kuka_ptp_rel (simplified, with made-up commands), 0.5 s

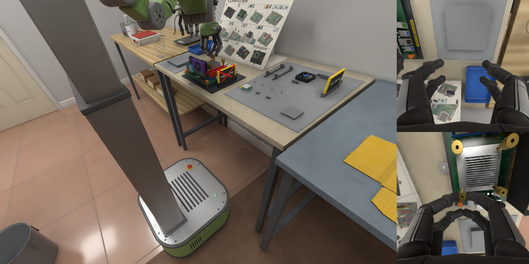R joints -47 27 21 50 139 120 12, 446 192 873, 0 0 -100, -99 10 0, 10, tips 19 -13 146, 18 12 146, -18 6 143, -18 -6 143. L joints 27 0 39 79 105 165 -15, 456 392 943, 0 0 -100, 3 100 0, 72, tips 18 44 147, 18 -44 147, -18 -44 147, -18 44 147. Torso joints 772. Base. Camera -133 -555 1193, 37 65 -66, 80 -58 -13

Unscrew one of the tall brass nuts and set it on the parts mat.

R: PTP_REL {A1 -0.64, A2 -7.54, A3 9.61, A4 -1.49, A5 -0.65, A6 1.06, A7 -63.33}
R: GRIP(0.0)
